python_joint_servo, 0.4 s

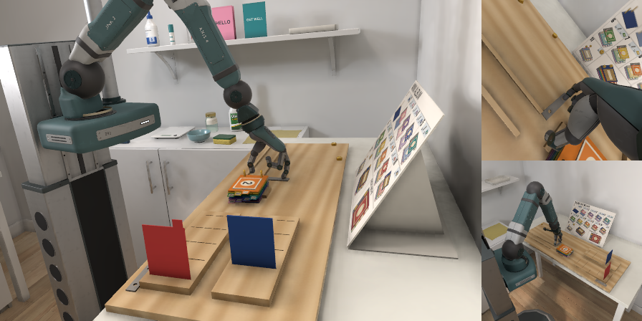R joints -26 40 117 -1 0, 485 225 40, -21 -10 -97, 88 42 -24, 49, tips 14 5 121, 15 95 122, 6 44 74. Torso joints 723. Base. Camera 992 -650 414, -53 79 -31, 84 53 -9
arm.servo_j([-0.455, 0.699, 2.045, -0.012, 0.008])
arm.gripper.move(0.049)
arm.move_thumb(0.014, 0.005, 0.121)
arm.move_index(0.015, 0.095, 0.122)
arm.move_middle(0.006, 0.044, 0.074)
torso.move(0.723)
base.move(0.000, 0.000, 0.000)

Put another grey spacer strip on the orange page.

arm.servo_j([-0.450, 0.680, 2.094, -0.120, 0.102])
arm.gripper.move(0.046)
arm.move_index(0.015, 0.088, 0.122)
